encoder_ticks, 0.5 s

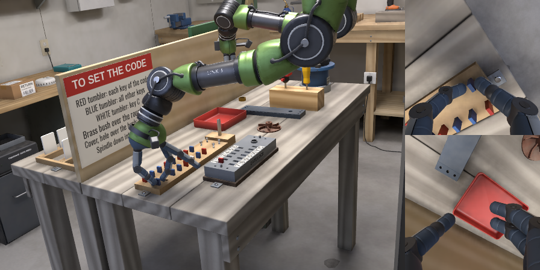R joints 14 -1 103 -34 -80 -122, 465 -380 151, 0 0 -100, -29 96 0, 45, tips 0 -31 145, 12 30 146, -12 30 146. L joints -8 11 69 -29 -55 -134, 563 196 37, -9 3 -100, 88 47 -6, 53, tips 0 11 146, 12 -103 128, -12 -15 147. Torso joints 776. Base. Camera 197 1098 490, 24 -91 -34, -97 -22 -10
2209,2036,3218,1662,1135,665,45,0,-31,145,12,30,146,-12,30,146,1953,2178,2834,1718,1423,528,53,0,11,146,12,-103,128,-12,-15,147,776,0,0,2048

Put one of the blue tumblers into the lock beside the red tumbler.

2209,2036,3217,1662,1135,666,45,0,-32,145,12,31,146,-12,31,146,1954,2176,2836,1718,1427,530,46,0,8,145,12,-103,128,-12,-7,144,776,0,0,2048
